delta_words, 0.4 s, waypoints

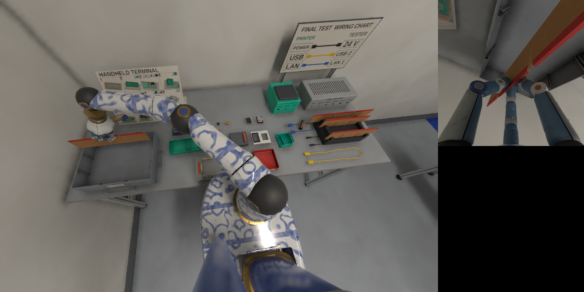R -522 611 353, -38 92 -7, 11 -3 -99, 0, tips 0 -10 146, 5 3 145, -5 3 146. Base. Head -7 63. Camera 786, 0 89 45, 100 0 0

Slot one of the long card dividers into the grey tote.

R down 29 near 16 ccw 1 open 30t500524484i471484474m529483473 B500500500 E500500
